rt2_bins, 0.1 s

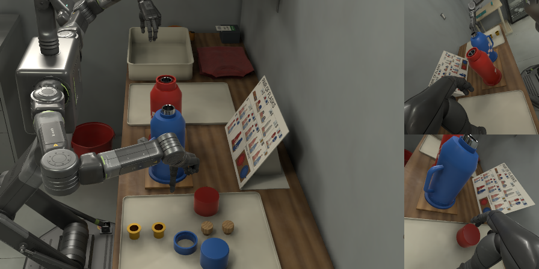R 426 -337 184, 0 0 -100, 52 86 0, 96, tips 15 -9 124, 24 102 125, 6 102 125, -10 40 66, -21 39 59. L 325 405 371, 0 0 -100, -43 90 0, 76, tips 15 -1 124, 24 -92 125, 7 -93 125, -10 -40 65, -21 -39 60. Base. Camera 341 -1527 1181, 10 82 -57, 99 -10 4

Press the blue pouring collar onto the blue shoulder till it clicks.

0 129 114 116 129 128 134 0 128 128 128 128 128 128 128 128 128 128 128 128 128 128 128 128 128 128 128 128 128 53 128 128 128 128 128 128 128 128 128 128 128 128 128 128 128 128 128 128
